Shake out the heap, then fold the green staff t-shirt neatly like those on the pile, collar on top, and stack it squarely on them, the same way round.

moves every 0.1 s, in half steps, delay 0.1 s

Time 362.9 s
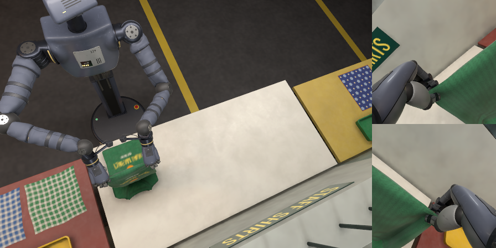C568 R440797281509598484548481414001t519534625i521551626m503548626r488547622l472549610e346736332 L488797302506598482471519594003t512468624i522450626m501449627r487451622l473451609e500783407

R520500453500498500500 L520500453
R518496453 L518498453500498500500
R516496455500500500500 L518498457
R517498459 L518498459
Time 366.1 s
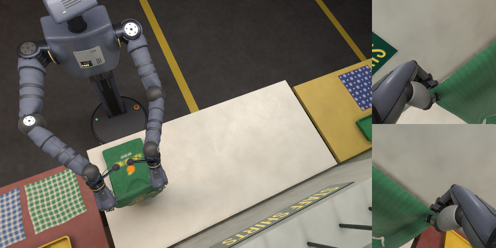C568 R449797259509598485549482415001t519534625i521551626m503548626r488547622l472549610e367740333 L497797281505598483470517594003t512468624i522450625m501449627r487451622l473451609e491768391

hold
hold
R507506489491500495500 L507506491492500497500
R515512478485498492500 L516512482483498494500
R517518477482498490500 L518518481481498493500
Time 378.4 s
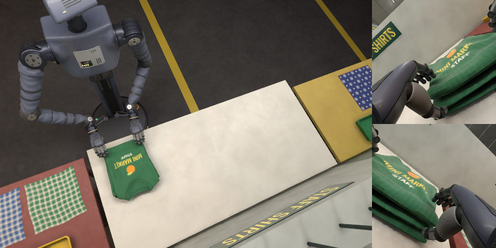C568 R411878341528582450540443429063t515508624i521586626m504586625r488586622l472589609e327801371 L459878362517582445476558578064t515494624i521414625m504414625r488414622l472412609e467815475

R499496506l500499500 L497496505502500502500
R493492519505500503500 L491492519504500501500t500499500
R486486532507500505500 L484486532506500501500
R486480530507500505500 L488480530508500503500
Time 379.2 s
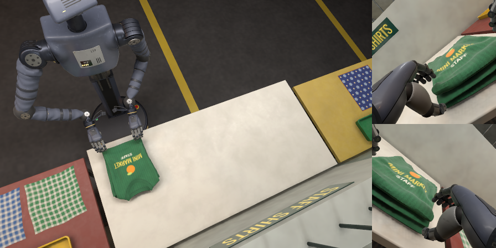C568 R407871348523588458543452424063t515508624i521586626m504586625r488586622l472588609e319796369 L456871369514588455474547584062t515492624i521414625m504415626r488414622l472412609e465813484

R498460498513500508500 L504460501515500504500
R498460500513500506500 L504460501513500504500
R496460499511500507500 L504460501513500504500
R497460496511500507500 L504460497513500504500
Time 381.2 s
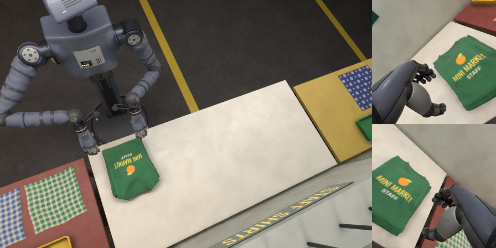C568 R407830337503600494549494413063t515508624i521586626m504586625r488586622l472588609e314771350 L464830361502600494470506595062t515492624i521414625m504415626r488414622l472412609e485813458

hold
hold
hold
hold
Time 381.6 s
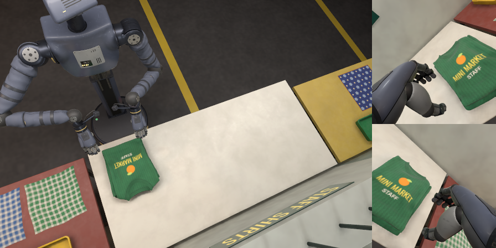C568 R407830337503600494549493413063t515508624i521586626m504586625r488586622l472588609e314771350 L464830362502600494470507595062t515492624i521414625m504415626r488414622l472412609e485813458

hold
hold
hold
hold
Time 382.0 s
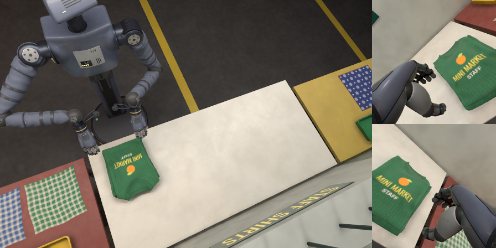C568 R407830337503600494549493413063t515508624i521586626m504586625r488586622l472588609e314771350 L464830362502600494470507595062t515492624i521414625m504415626r488414622l472412609e485813458

hold
hold
hold
hold
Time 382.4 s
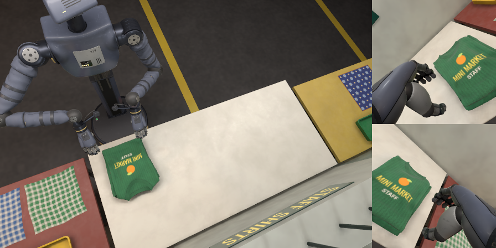C568 R407830337503600494549493413063t515508624i521586626m504586625r488586622l472588609e314771350 L464830362502600494470507595062t515492624i521414625m504415626r488414622l472412609e485813458

hold
hold
hold
hold
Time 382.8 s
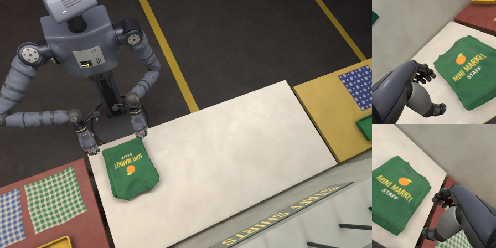C568 R407830337503600494549493413063t515508624i521586626m504586625r488586622l472588609e314771350 L464830362502600494470507595062t515492624i521414625m504415626r488414622l472412609e485813458

done
